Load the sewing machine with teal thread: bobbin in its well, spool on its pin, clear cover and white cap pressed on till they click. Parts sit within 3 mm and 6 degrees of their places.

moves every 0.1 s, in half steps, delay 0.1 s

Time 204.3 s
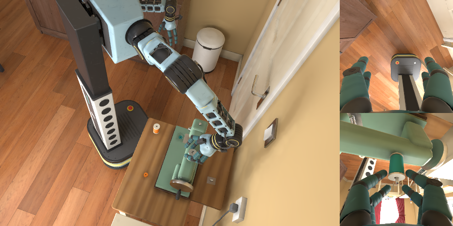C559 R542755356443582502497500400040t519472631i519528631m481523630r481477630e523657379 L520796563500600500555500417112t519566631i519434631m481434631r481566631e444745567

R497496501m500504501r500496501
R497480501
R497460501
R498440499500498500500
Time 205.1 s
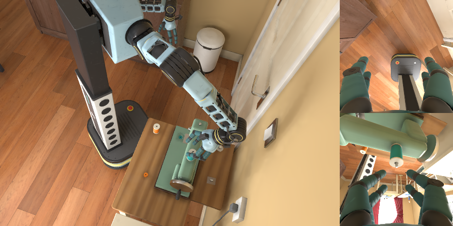C559 R544743356444583498503500400041t519472631i519529631m481528631r481472631e519649382 L520796563500600500555500417112t519566631i519434631m481434631r481566631e444745567

R542496493501454491500
R546506494503454492500
R548512492504454490500
R549520493504454490500
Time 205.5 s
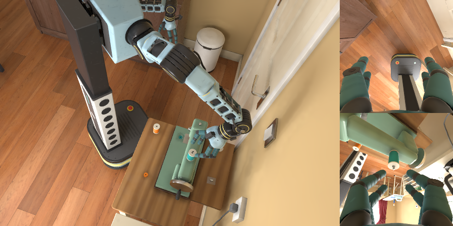C559 R551742355450585485530500404041t519472631i519529631m481528631r481472631e520650382 L520796563500600500555500417112t519566631i519434631m481434631r481566631e444745567

R549524493504454490500
R548530495505452489500
R546538494505452489500
R544550494504452490500
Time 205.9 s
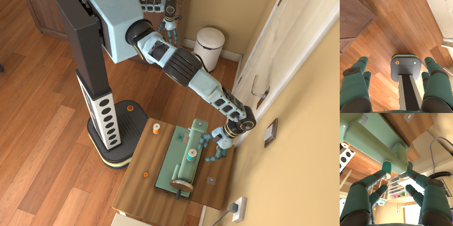C559 R561747353461588475555501416041t519472631i519529631m481528631r481472631e522653381 L520796563500600500555500417112t519566631i519434631m481434631r481566631e443745567

R539564494505454492500
R538582493504454493500
R534600491503454495500
R529616488503454495500
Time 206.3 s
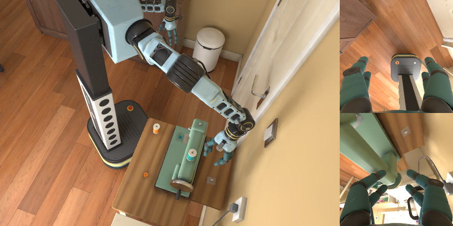C559 R568759352472591468576501434041t519472631i519529631m481528631r481472631e527661379 L520796563500600500555500417112t519566631i519434631m481434631r481566631e443745567

R525628487502458497500
R524632484502462497500
R521634482499464497500
R520634480499466497500
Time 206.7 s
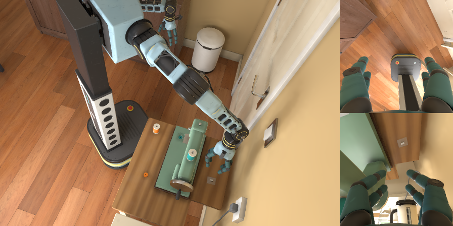C559 R574781349481591464589501454041t519472631i519529631m481528631r481472631e533677378 L520796563500600500555500417112t519566631i519434631m481434631r481566631e443745567

R517632480499468497500
R515624484499470497500
R510610488499474497500
R506586490498478496500
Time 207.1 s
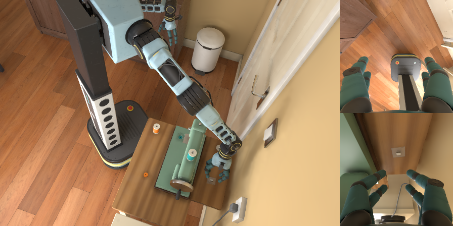C559 R578803346488592462596501471041t519472631i519529631m481528631r481472631e536696380 L520796563500600500555500417112t519566631i519434631m481434631r481566631e443745567

R502562494498484496500
R500534496
R498516499
hold
